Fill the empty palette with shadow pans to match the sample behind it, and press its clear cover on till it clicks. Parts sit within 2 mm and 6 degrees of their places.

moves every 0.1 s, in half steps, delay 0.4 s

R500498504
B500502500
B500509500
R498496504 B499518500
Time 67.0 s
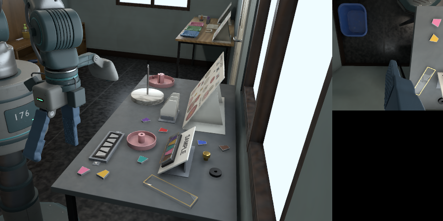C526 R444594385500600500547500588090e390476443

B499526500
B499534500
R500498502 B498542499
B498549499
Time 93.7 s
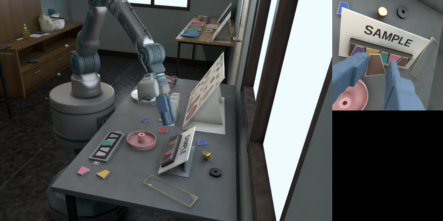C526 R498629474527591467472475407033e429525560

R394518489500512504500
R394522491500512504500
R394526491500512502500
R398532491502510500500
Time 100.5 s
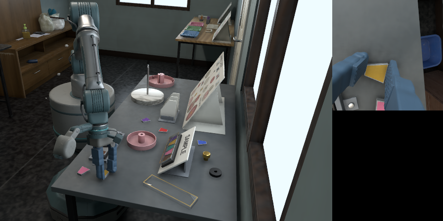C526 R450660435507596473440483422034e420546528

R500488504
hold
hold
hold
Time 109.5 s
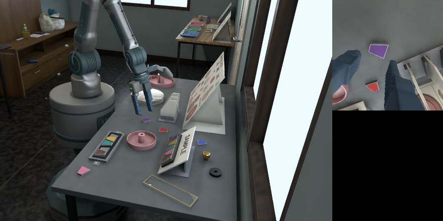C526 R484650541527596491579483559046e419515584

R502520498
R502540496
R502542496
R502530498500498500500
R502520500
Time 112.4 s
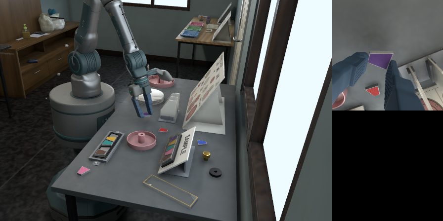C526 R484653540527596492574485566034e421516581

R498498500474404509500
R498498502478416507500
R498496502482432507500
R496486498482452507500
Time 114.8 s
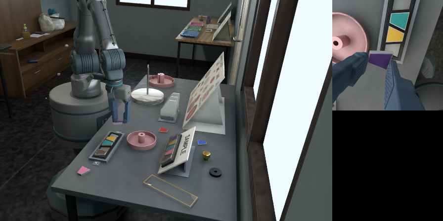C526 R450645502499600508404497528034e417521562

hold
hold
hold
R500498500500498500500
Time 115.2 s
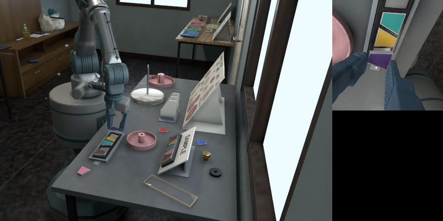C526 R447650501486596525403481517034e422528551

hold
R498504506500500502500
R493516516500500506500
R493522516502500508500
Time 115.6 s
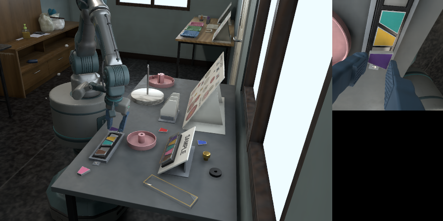C526 R446650501486596525403481517034e422528550

R496520510502500510500
R498514504502500508500
R500508502
R502504502
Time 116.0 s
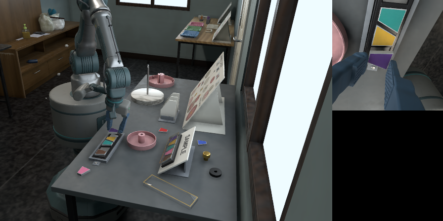C526 R446653503482595526404477517034e424530549

R502502502498500498500
R502502502498500492500
R500506502497500484500
R498506502497500484512
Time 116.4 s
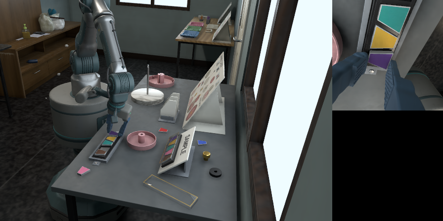C526 R446656503479594527405474516034e426531548

R498502502496500492500
hold
R500500502500500500500
hold
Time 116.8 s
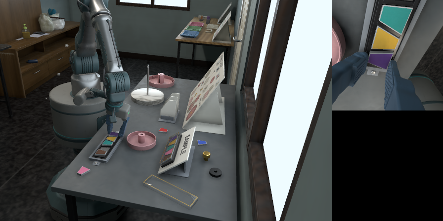C526 R446657503488596524403483517034e423530549

hold
hold
R498496504
hold
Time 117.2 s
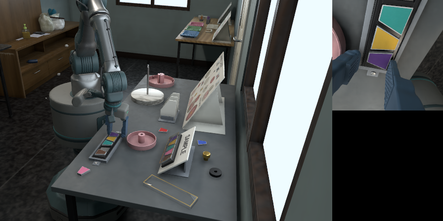C526 R446658503489596524403484517046e423530549

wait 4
R500496504
hold
hold
hold
R498488502
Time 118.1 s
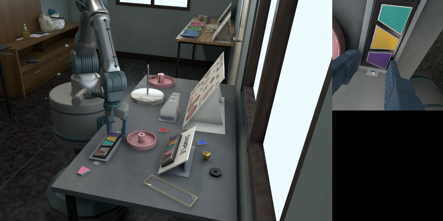C526 R446657503488596524403484517046e422529549

R498480502498502500500
R498476500490508496500
R500478496482514491500
R498474492478520491500
R499470484476526491500
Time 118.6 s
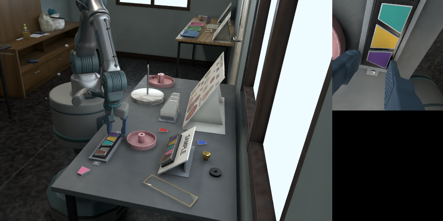C526 R446656503489596524403484517046e422528550

R497470474477528489500
R494474468478528489500
R494478462478528489500
R492482460478528491500
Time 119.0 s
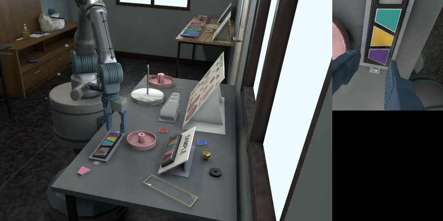C526 R445651502496599512405493530046e417523558

R492484458480528491500
R492486458482528489500
R490486457484530489500
R490488459486532489500
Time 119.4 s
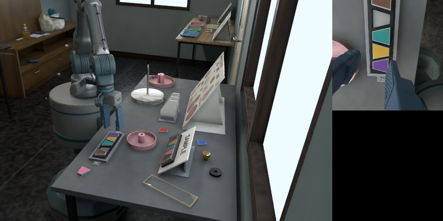C526 R444646494505600496414507550046e412520563

R492490460490532492500
R490490459494532492500
R490492459496534490500
R490492459498534490500
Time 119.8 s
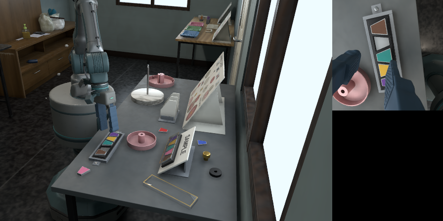C526 R443644484510598482428520567046e410519564

R490494459500532492500
R490494461500532492500
R488494461502534490500
R488496461504534490500
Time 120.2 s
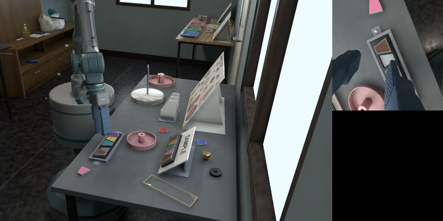C526 R441642475512596476449527582046e410521560

R488498461506532490500
R490500461508532490500
R488498461513532489500
R488500463515532489500
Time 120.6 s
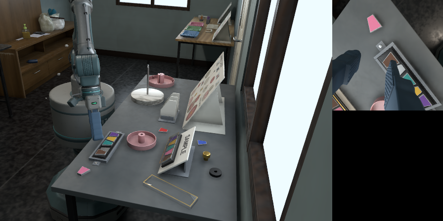C526 R438642466512596475473528592046e409523554

R488502463517530489500
R490506465519528489500
R490510467521528489500
R493514470521528489500
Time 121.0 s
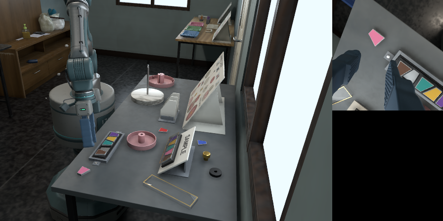C526 R436642457514597480498520598046e409528546

R497520478521528489500
R501524488521528489500
R504520496521524489500
R506512502519518489500
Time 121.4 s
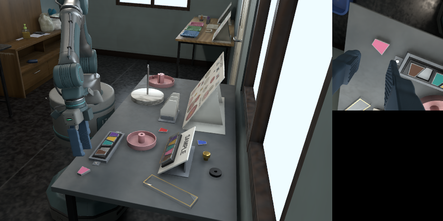C526 R434644449519598491521505598046e407536535

R504504502510510492500
hold
R500496504
hold
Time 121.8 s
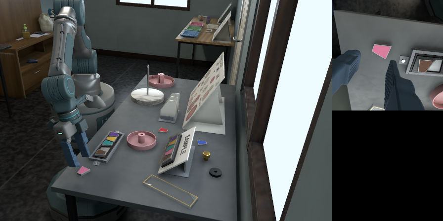C526 R434649446526597503539487591046e406543527

R500502502
R502520502
R506538502
R508540502500500502500
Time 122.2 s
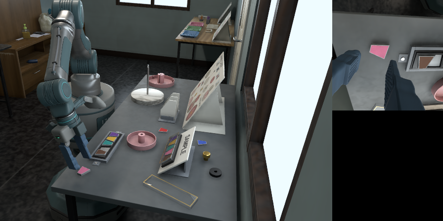C526 R435650446528596505541483589046e406544527

R506530502
R502518502
R500512502
hold
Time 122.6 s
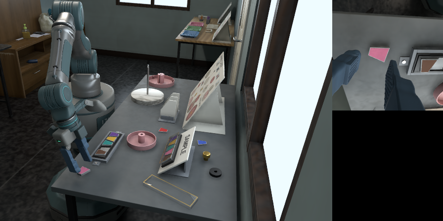C526 R435656446528596505541483590046e407547524

hold
R500496502500500500480
hold
hold
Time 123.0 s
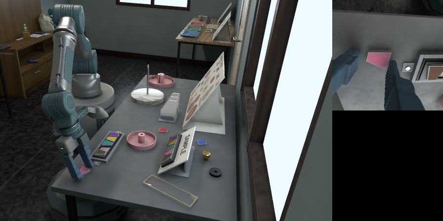C526 R436660446527596505541483590046e407548523

hold
R498496502
R498488502
R498478502500500498490
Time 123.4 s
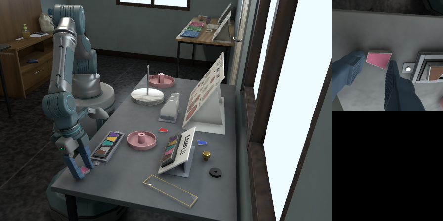C526 R436660446527596506541483589034e407548523

R496464502
R494460502
R496472502
R498488502
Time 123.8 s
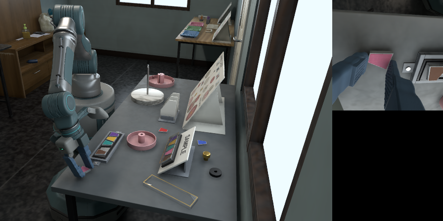C526 R436659446527596506541483589034e407548524

hold
hold
hold
hold
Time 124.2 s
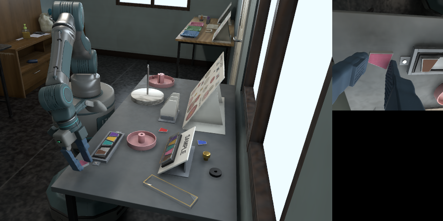C526 R435653446528596506541483589034e406546525

R500490500488508505500
R498480498475516511500
R500470504471520511500
R502468508474524509500
R505472516476526507500
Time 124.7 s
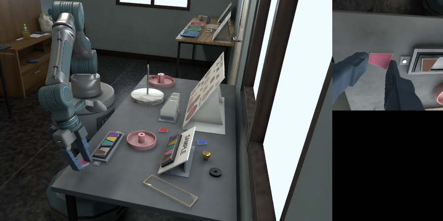C526 R435653446527596502543486589034e407544527

R509474524478528505500
R513480531482530499500
R514484535486532495500
R514488537490534494500
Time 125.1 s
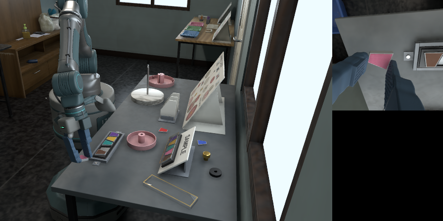C526 R436647447518596479559507581034e409533539

R514490537494534490500
R514492539501534488500
R514492539503534486500
R514494541505534484500
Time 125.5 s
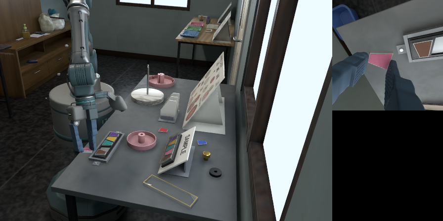C526 R439644454513593464577513563034e411526549

R514498541507534484500
R514500541509534484500
R512500541509534484500
R512504541509534484500
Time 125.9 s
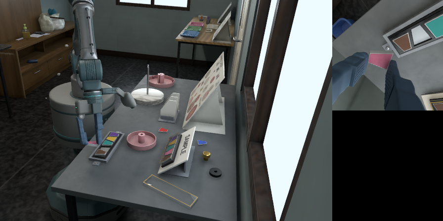C526 R442643462513592462591504541034e411523556

R512512537511534484500
R511520525515534487500
R507524514517532489500
R506520506516528491500
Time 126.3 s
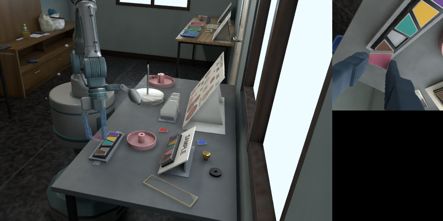C526 R445644470514592464598491515034e412521560

R502514504516524491500
R500506502
R500500502502504498500
hold
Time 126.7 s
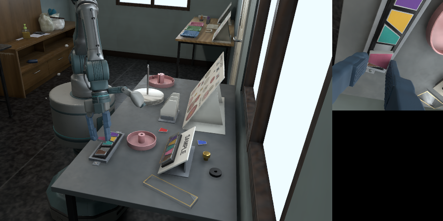C526 R447649473514595472598482490034e413523556

hold
R504508492498500496500
R509518484498502492500
R507520488498500490500
